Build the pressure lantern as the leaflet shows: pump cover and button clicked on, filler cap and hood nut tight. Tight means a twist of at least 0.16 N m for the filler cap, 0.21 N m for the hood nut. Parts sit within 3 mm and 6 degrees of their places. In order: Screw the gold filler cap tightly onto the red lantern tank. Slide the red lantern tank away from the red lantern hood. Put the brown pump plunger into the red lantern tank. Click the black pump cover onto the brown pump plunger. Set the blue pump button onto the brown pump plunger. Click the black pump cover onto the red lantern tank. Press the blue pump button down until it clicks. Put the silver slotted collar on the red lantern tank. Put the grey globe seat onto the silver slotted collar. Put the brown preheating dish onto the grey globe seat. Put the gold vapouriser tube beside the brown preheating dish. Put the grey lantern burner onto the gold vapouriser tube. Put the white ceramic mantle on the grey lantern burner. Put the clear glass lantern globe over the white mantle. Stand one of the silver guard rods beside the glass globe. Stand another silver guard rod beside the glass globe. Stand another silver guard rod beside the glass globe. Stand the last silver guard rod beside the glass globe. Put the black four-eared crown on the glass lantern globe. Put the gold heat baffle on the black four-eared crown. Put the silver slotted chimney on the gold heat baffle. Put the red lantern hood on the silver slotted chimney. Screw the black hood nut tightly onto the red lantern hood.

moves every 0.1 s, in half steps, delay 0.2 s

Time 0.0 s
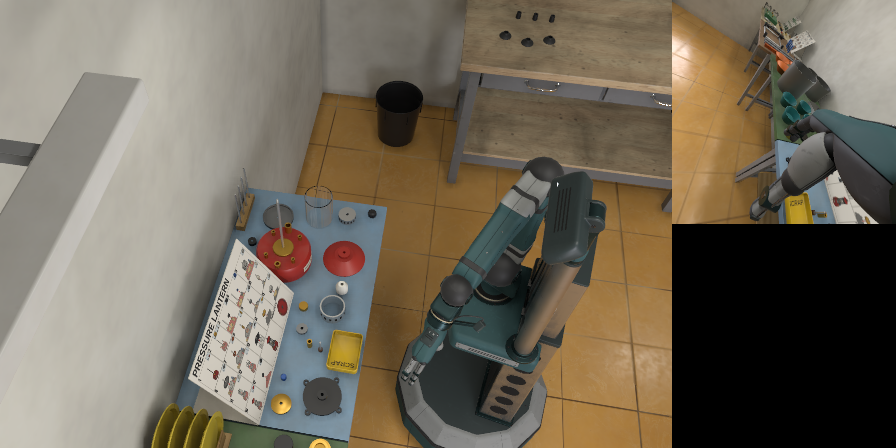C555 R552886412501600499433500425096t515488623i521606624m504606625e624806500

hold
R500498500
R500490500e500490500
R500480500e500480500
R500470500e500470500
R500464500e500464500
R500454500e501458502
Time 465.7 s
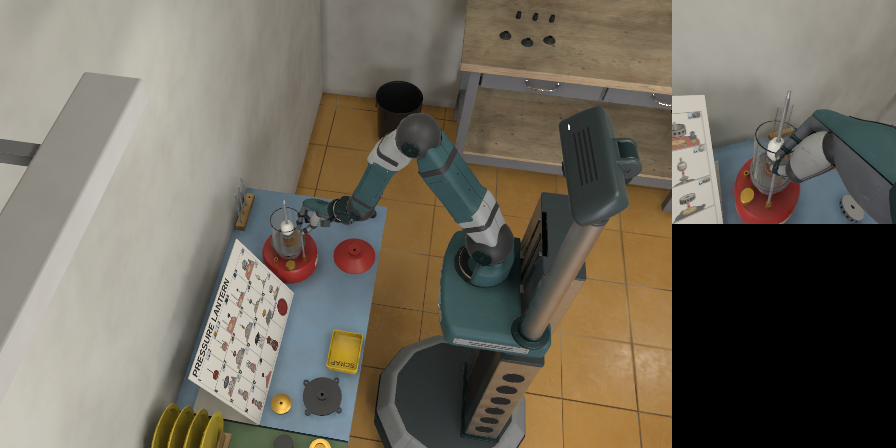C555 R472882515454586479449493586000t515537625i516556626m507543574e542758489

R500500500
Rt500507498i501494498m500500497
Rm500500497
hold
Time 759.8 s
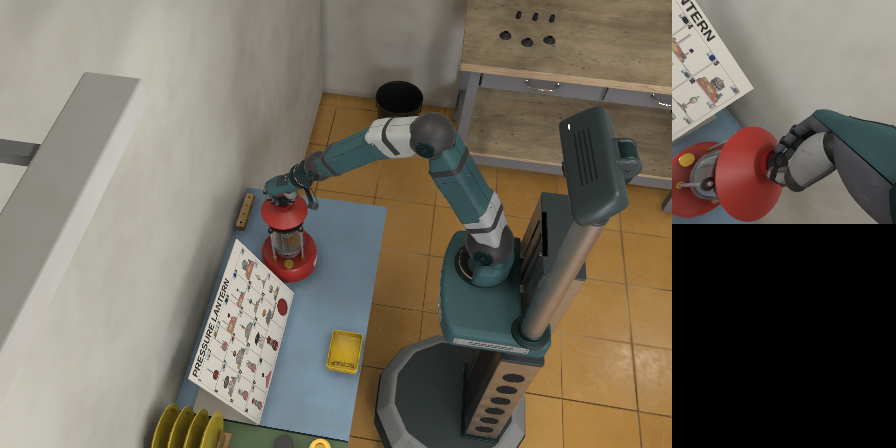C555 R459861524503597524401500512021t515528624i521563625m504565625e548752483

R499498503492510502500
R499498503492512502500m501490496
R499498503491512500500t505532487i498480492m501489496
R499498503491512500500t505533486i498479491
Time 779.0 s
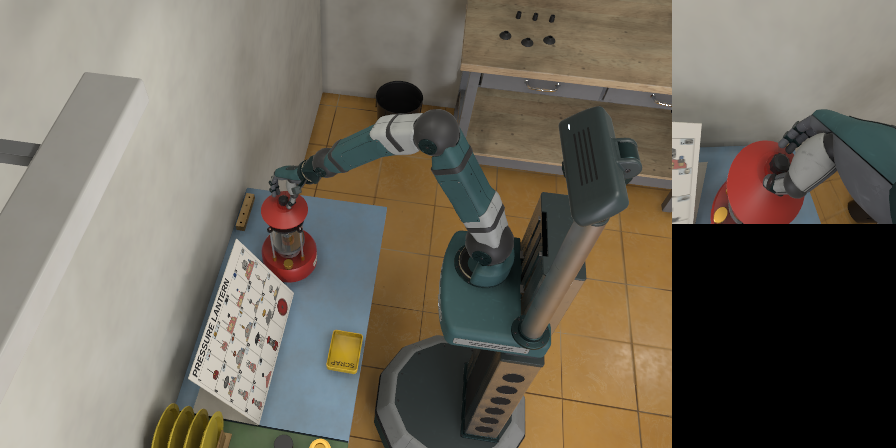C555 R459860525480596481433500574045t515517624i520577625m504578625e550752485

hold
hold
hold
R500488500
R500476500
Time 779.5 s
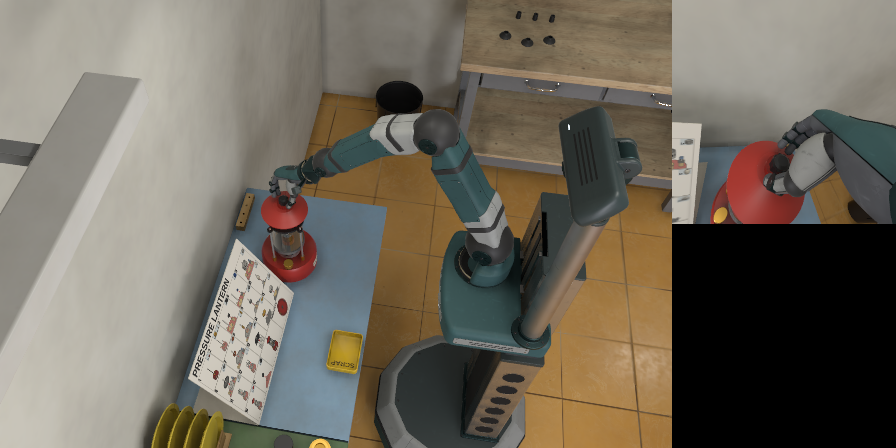C555 R459860525480596481433500574042t515518624i521576626m504575625e550752485

R500462500
R500460500501498497500
R498460501503492492500
R498466501505486487500
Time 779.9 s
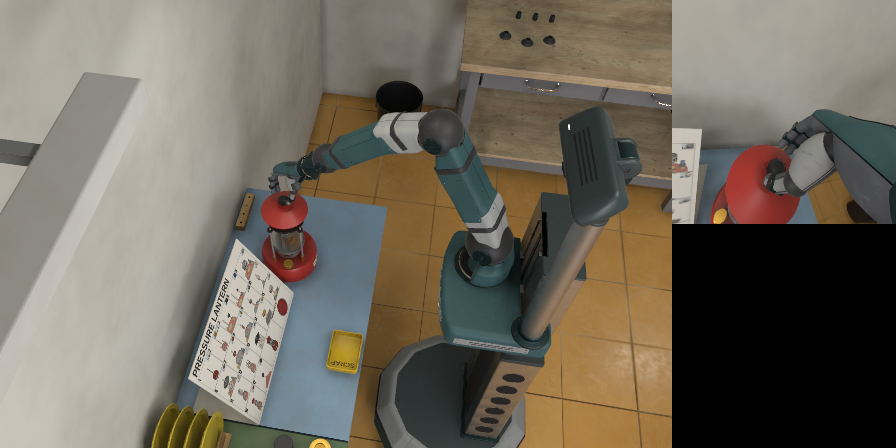C555 R459854525479596482433500574042t515518624i521576626m504575625e552750484

R496464502509480482500
R497462504509474478500
R497464504510472475500
R498468501508470476500
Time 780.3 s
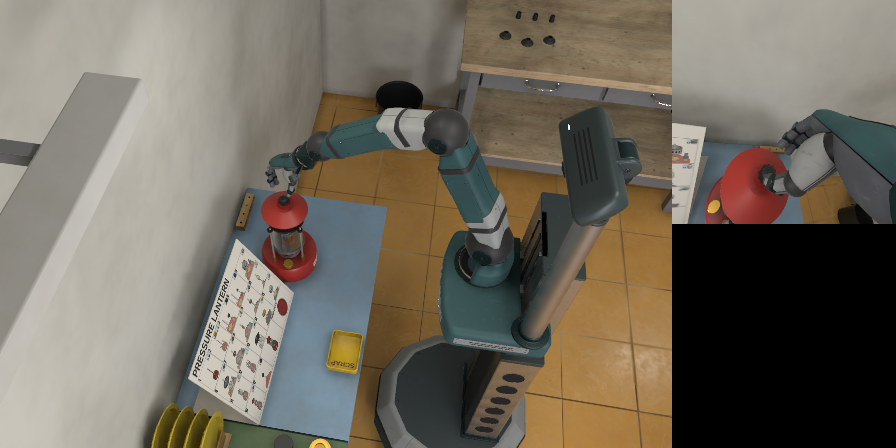C555 R459847525491598484425504566042t515518624i521575626m504575625e555749483

R497472499507472479500
R498474496506476481500
R501480497505482487500
R501488497503488492500
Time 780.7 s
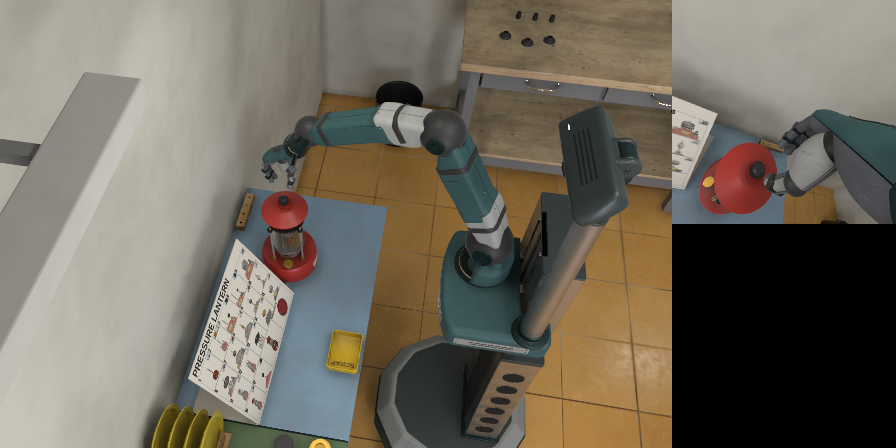C555 R459840526510599490415513550042t515518624i521575626m504575625e554749483

R500494500
hold
hold
hold
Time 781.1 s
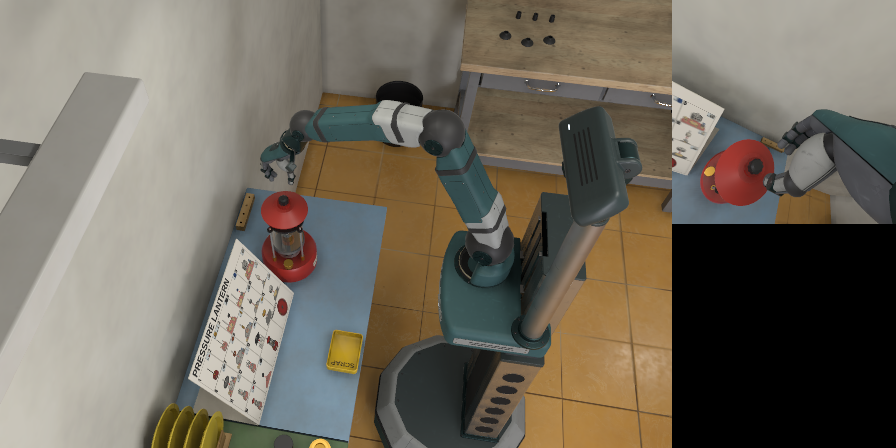C555 R460838525515599493412517544042t515518624i521575626m504575625e553750483

hold
hold
hold
hold
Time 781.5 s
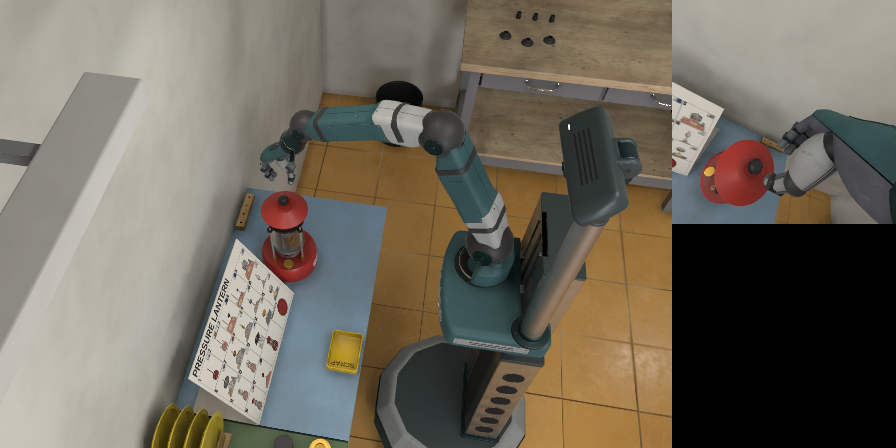C555 R460838525515599492412517544042t515518624i521575626m504575625e553750483

hold
hold
hold
hold
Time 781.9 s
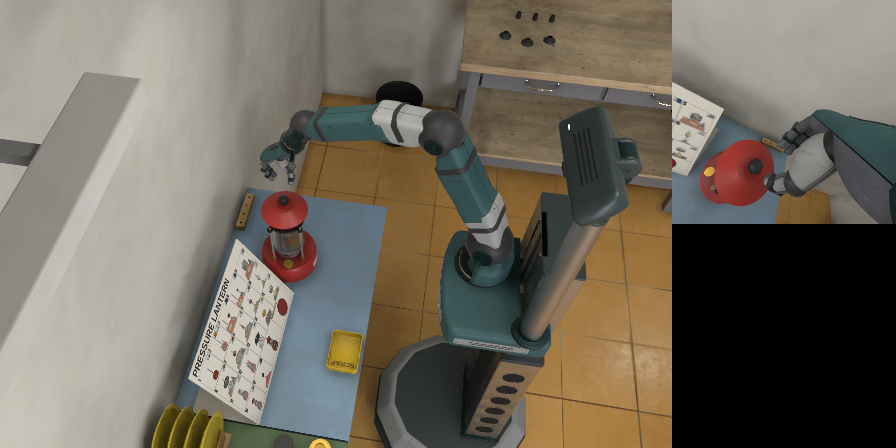C555 R460838525515599492412517544042t515518624i521575626m504575625e553750483

done
